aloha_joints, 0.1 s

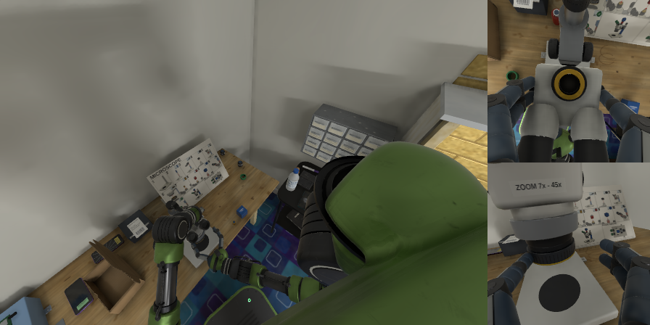R joints -32 -26 86 -18 30 107, 430 -70 884, 100 1 -2, 1 -100 0, 93, tips 0 -59 145, 12 51 147, -12 51 147. L joints -36 2 120 11 -79 136, 469 -41 1012, 35 9 -93, 26 -96 1, 86, tips 0 50 145, 12 -53 147, -12 -53 147. Torso joints 702. Base. Camera 95 -48 1707, 55 -40 -73, -59 -81 0
[-0.629, 0.035, 2.097, 0.196, -1.372, 2.371, 0.68, 0.000, 0.050, 0.145, 0.012, -0.053, 0.147, -0.012, -0.053, 0.147, -0.550, -0.453, 1.505, -0.320, 0.531, 1.860, 0.74, 0.000, -0.059, 0.145, 0.012, 0.051, 0.147, -0.012, 0.051, 0.147, 0.702, 0.000, 0.000, 0.000]

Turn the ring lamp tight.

[-0.628, 0.035, 2.098, 0.196, -1.378, 2.366, 0.56, 0.000, 0.026, 0.143, 0.012, -0.033, 0.147, -0.012, -0.034, 0.147, -0.547, -0.456, 1.503, -0.312, 0.538, 1.852, 0.62, 0.000, -0.048, 0.146, 0.012, 0.051, 0.147, -0.012, 0.052, 0.147, 0.702, 0.000, 0.000, 0.000]
